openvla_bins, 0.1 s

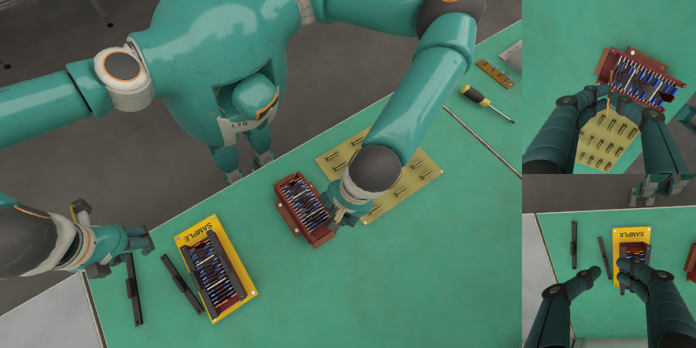R -253 153 460, 2 36 93, 85 -50 17, 21, tips 0 -20 145, 12 18 147, -12 18 147. L 180 94 564, 4 43 90, -80 -53 29, 0, tips 0 7 144, 12 -6 146, -12 -7 146. Base. Camera 713, -3 -36 -93

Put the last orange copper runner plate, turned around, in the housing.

128 128 128 128 128 128 44 128 128 128 128 128 128 128 128 128 125 132 127 128 137 145 1 128 128 128 128 128 128 128 128 128 128 128 128
